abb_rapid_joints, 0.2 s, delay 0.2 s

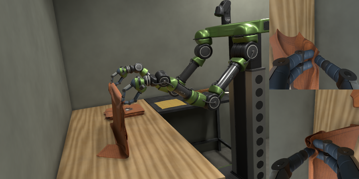R joints 18 36 98 25 -47 156, 799 -398 340, 76 -8 -64, -65 -9 -75, 0, tips 0 -6 144, 12 6 146, -12 6 146. L joints 3 42 87 20 -41 161, 866 220 340, 76 -8 -64, 63 -16 76, 0, tips 0 9 146, 12 -8 146, -12 -8 145. Torso joints 561. Base. Camera 1145 1409 646, -27 -94 -20, -95 30 -12
T_ROB_R: MoveAbsJ [18.2,36.2,97.7,24.6,-46.9,155.7], vmax, fine, tool0;
T_ROB_R: g_MoveTo 0.0;
T_ROB_R: Set_thumb [0.0,-5.9,143.6];
T_ROB_R: Set_index [11.5,6.3,145.8];
T_ROB_R: Set_middle [-11.5,6.3,145.6];
T_ROB_L: MoveAbsJ [3.0,41.6,87.2,19.8,-40.6,160.6], vmax, fine, tool0;
T_ROB_L: g_MoveTo 0.0;
T_ROB_L: Set_thumb [0.0,8.6,145.6];
T_ROB_L: Set_index [11.5,-8.0,145.7];
T_ROB_L: Set_middle [-11.5,-8.4,145.4];
Set_torso [560.6];
Set_base [0.0,0.0,0.0];

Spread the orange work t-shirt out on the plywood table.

T_ROB_R: MoveAbsJ [18.2,35.7,98.2,24.5,-46.9,155.7], vmax, fine, tool0;
T_ROB_R: Set_thumb [0.0,23.8,122.4];
T_ROB_R: Set_index [11.5,-18.8,130.7];
T_ROB_R: Set_middle [-11.5,-18.4,131.5];
T_ROB_L: MoveAbsJ [3.1,41.2,87.7,19.9,-40.6,160.6], vmax, fine, tool0;
T_ROB_L: Set_thumb [0.0,-25.4,122.7];
T_ROB_L: Set_index [11.5,18.0,131.7];
T_ROB_L: Set_middle [-11.5,16.7,131.8];
Set_base [-0.2,0.1,0.0];
